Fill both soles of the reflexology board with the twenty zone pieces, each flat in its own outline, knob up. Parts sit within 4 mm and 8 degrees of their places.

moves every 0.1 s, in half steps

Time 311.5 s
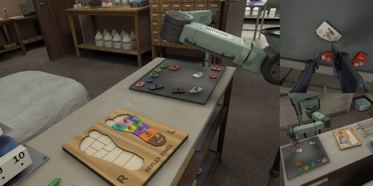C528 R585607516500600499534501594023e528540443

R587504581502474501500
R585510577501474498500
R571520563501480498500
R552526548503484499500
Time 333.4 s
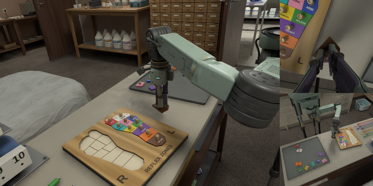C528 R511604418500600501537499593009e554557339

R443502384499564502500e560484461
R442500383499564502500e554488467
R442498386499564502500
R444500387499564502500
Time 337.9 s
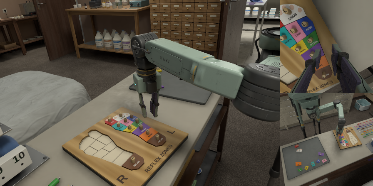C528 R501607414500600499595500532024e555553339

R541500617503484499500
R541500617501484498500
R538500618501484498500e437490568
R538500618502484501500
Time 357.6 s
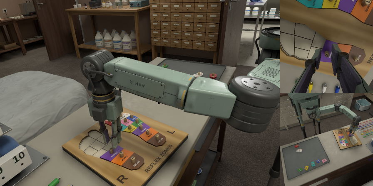C528 R469608380500600500593500463023e550561341

R526486583500492500500
R531498601500492500500e477502520
R534500613500492500500e469504527
R538500618501490498500
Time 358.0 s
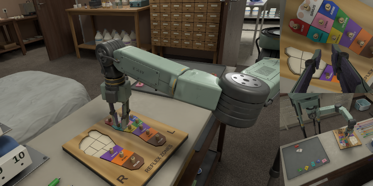C528 R476607402500600500595500469023e546560345

R538500618501490498500
R538500618501490498500
R537500620500490500500
R537500617500490500500
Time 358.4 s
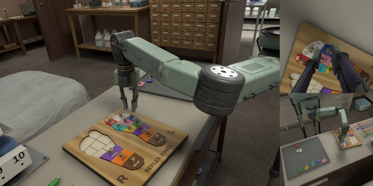C528 R483607427500600499597500477023e538558354

R538500618503490499500
R536500614503490499500
R537500617500490500500
R537500617500492500500
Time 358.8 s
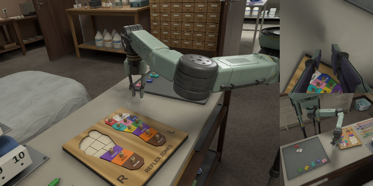C528 R490607449500600499599500483023e529556369

R536500614500492500500
R535500616503490499500
R536500614503490499500
R538500618500490500500e477500598
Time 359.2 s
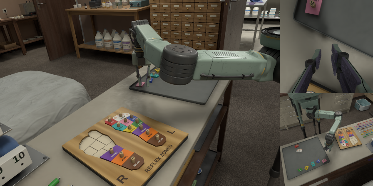C528 R499607478500600500600500491023e522554388

R538500618500490500500
R537500617502490501500
R537500617502490501500
R536500614502490501500
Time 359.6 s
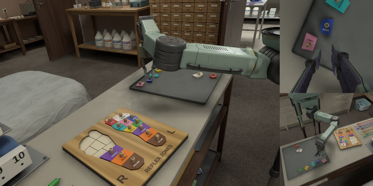C528 R506607503500600499600500499023e519554411

R536500614502492501500
R536498614502492501500
R535500616502490501500
R535506616502490501500
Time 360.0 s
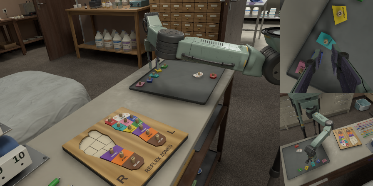C528 R514607528500600499600500506023e522553436

R533512607502492501500
R527520588502494501500
R520524570502494501500
R510522543
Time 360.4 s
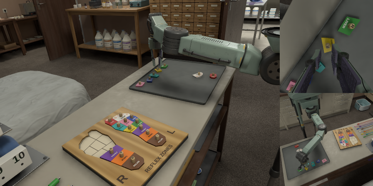C528 R520611546500600499599500511023e531556456

R504514519502498501500
R500506507
hold
hold
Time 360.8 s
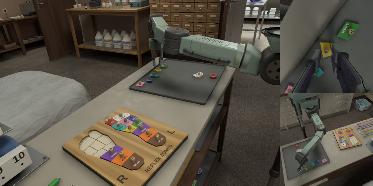C528 R520612548500600500599500511023e532557458

hold
hold
R500506500
R501512498
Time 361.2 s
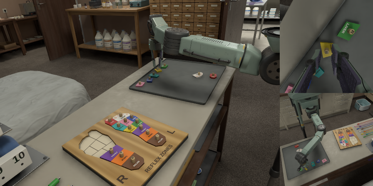C528 R520613548500600500599500511023e532557458

R499518497
R498520499
R500518500
R502512501500500500476
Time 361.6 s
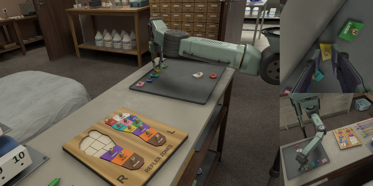C528 R520617547500600500599500511023e531559458

R500506500
hold
hold
hold
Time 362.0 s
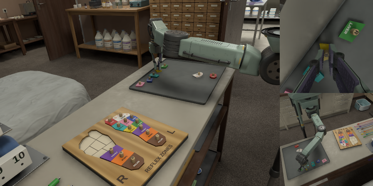C528 R520617547500600500599500511010e531559458

hold
hold
R500490500
R499478497
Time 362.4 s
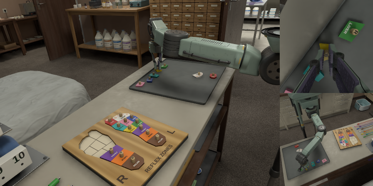C528 R520616547500600500599500511009e531559458

R496456485500504500500
R490440469500506500500
R479446442500510500500
R470466417500514500500
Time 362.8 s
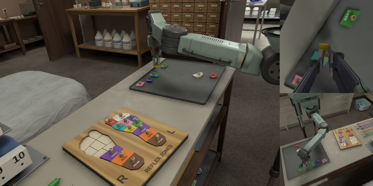C528 R517606538499600500600501505009e528553451

R462486399499518497500
R459496385498522499500
R459500383498522499500e468508387
R458500380498522499500
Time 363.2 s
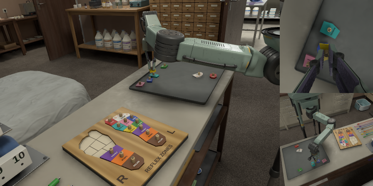C528 R510604517499600501600501492009e521552428

R457502379498522499500
R457502379498522499500
R457502379498522499500
R457502379498522499500
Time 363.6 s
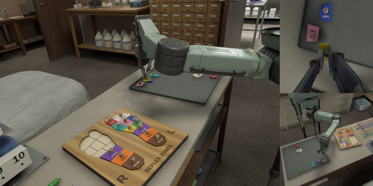C528 R500604488499600501597501474009e519553403

R458500380498522499500
R459500383498522499500
R457500381498522499500
R459502383498522499500
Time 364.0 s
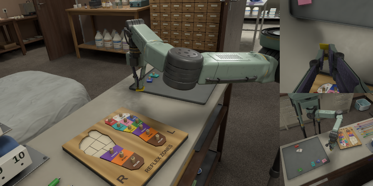C528 R491604462500600500591500458009e524555381

R459502383498520499500
R459500383500520500500
R458500384500522500500
R457500381500522500500e538514434
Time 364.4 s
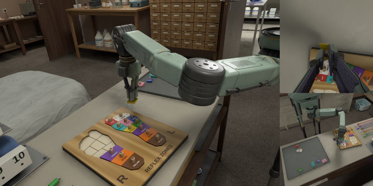C528 R483604437500600501583500444009e531557364

R457500381497522501500e534516443
R457500381497522501500e535510449
R458500380499522502500
R458502380500522500500
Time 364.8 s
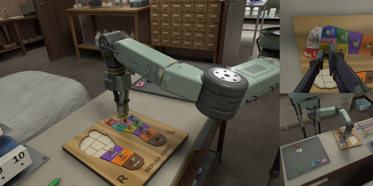C528 R474604411500600501573501432009e539560353

R459500385500520500500
R461504391497520501500
R465510406497518501500
R475516430499514502500
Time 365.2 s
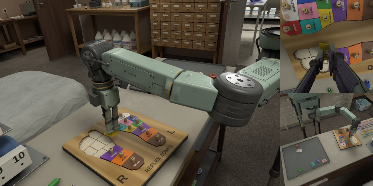C528 R466606389501600500563500422009e544561347

R486514457499508502500
R491508477
R496504495
hold
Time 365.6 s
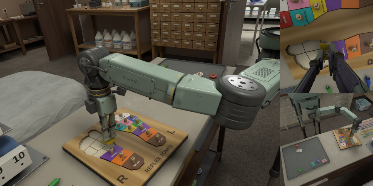C528 R465608385500600500561500421009e545562346

hold
hold
R499508502500502500500
R497516501
R500522500
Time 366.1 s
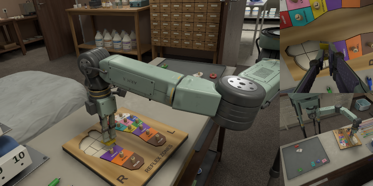C528 R465609385500600500561500420009e545562346

R500522500
R500520500
R500516500
R500512500
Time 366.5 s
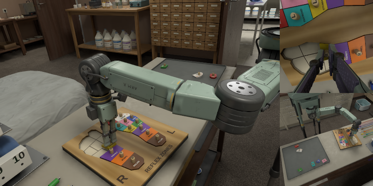C528 R465614385500600500561500420009e545565346

R500508500
hold
hold
hold
R500500500500500500510
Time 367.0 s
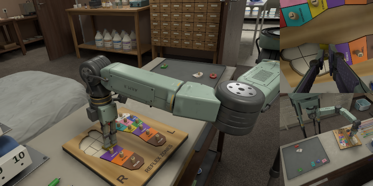C528 R465615385500600500561500420009e545565345

hold
hold
hold
hold
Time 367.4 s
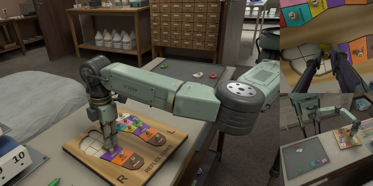C528 R465615385500600500561500420020e545565345

hold
R500496500
R500486500
R503472509500500500504
R510460524
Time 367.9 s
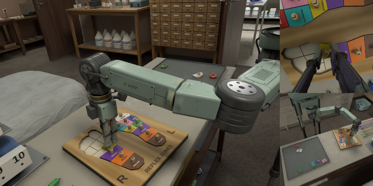C528 R465612386500600500561500420021e545564346

R518464548
R530480576
R539494599
R544498610e475504526
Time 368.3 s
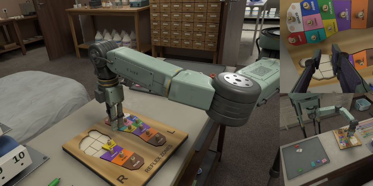C528 R471607400500600500561500420024e543561348

R545500618
R547502616
R547502619
R547500619
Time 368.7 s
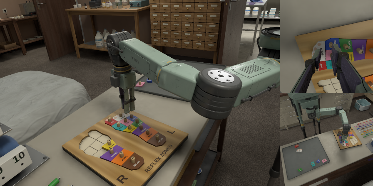C528 R480607426499600499561500420024e536561356

R547500619
R549500620
R548500618
R547500616
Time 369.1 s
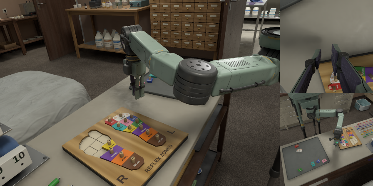C528 R490607451500600499561500420024e528559370

R545500618
R545500618
R547500616
R547500616
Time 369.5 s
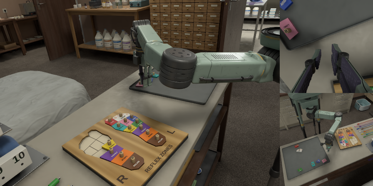C528 R500607477500600499561500420024e521557390

R547500616e485500604
R547500619e491504605
R547500619
R547500616
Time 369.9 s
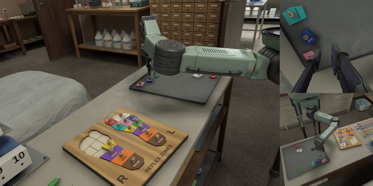C528 R510607503500600499561499420024e518557414

R548500618
R547500616
R544498617
R545498618
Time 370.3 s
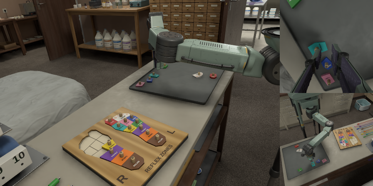C528 R520607528500600499561499420024e523556439

R545502618
R545506615
R540514605
R532524587
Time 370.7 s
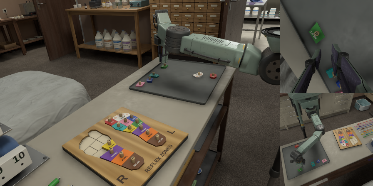C528 R529608553500600499561499420024e536556464

R520526560
R511520534
R501512513
hold
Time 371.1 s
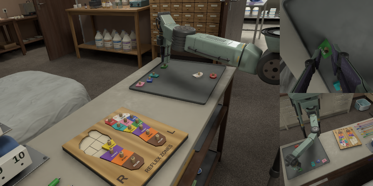C528 R533612561500600499561500420024e542559472

hold
hold
hold
R500506500
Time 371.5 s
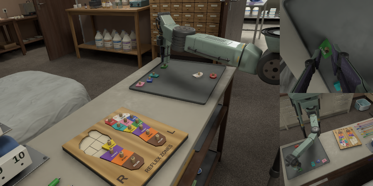C528 R532612561500600500561500420024e542559472

R500512500
R500518500
R500520500
R500518500
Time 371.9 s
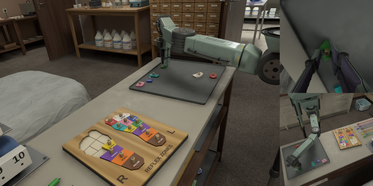C528 R532616561500600500561500420024e541560472

R500514500500500500476
hold
hold
hold
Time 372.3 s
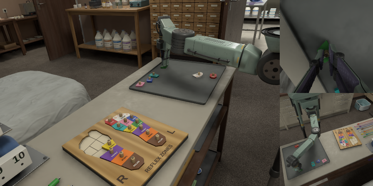C528 R532617561500600500561500420010e541561472

hold
hold
hold
R499492497500498500500
R497478491500496500500
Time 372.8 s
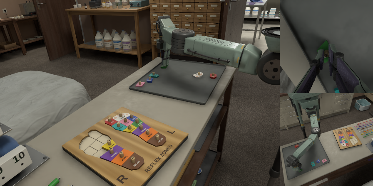C528 R532617561500600500561500421009e541561471

R490456476500490500500
R482440456500480500500
R469446428501468498500
R460464405499460497500
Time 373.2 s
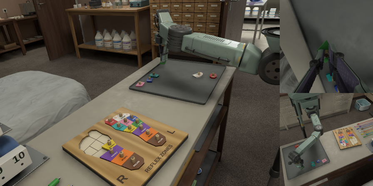C528 R529607552499600501572501430009e535555462

R453482391498452499500
R452494385498450499500
R451500387498450499500e455502392
R449502383498448499500
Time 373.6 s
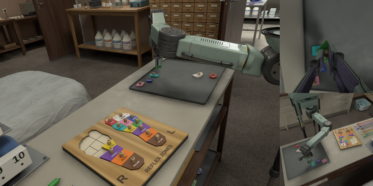C528 R519604528499600501591501460009e523553438

R451502384498450499500
R452500382498450499500
R452500385498450499500
R451500384498448499500
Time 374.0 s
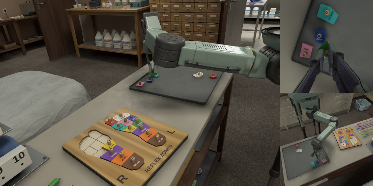C528 R509604504499600501600501495009e519553414

R451500384499448497500
R452500385498450499500
R452502385498450499500
R450500386498448499500
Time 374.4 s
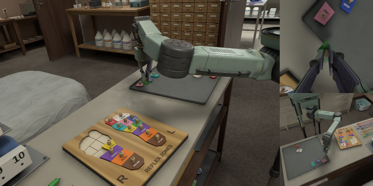C528 R499604479500600500594500533009e521552391

R451500387500450500500
R452500385500450500500e529502415
R452500385498450499500e530504424
R451500384498450499500e533504426
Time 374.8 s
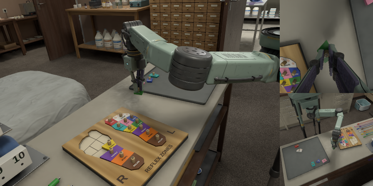C528 R489604454500600501576499565009e528552373

R452500385499450502500
R452500385499450502500
R451500387498450499500
R450500386498450499500
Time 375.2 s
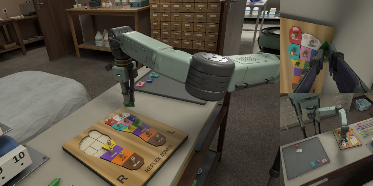C528 R479604429500600501547499588009e535552359

R453500388499450502500
R452500385499450502500
R453500388500450500500
R453500388498450499500
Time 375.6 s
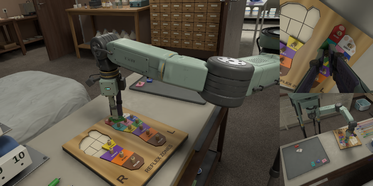C528 R469604405500600501511499599009e542552352

R453502388497452501500
R456504395499454502500
R463512412499462502500
R471516432499470502500
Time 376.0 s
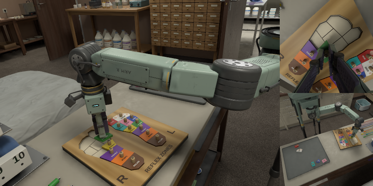C528 R460605382501600501477500597009e544553349

R483514462499482502500
R491508482499492502500
R497504493
hold
